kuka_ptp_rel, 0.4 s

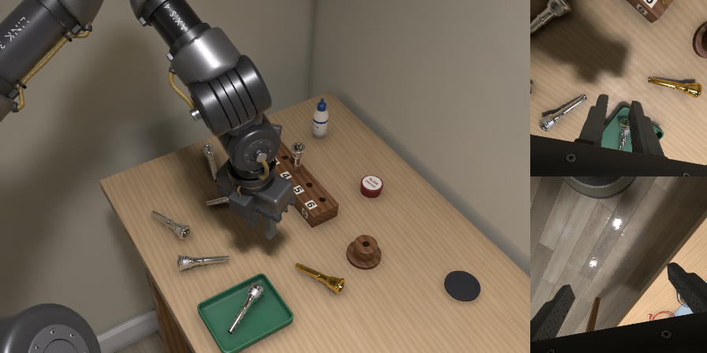R joints 126 -2 -105 96 -70 34 -170, 457 19 998, 0 0 -100, 0 100 0, 110. L joints -39 130 18 115 -54 10 30, 454 475 877, 8 8 -99, 93 -35 4, 26. Torso joints 621. Camera 601 -112 1623, -16 67 -72, 97 24 1

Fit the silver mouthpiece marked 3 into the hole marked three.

L: PTP_REL {A1 -6.14, A2 -1.30, A3 4.82, A4 -4.92, A5 5.98, A6 13.32, A7 2.26}
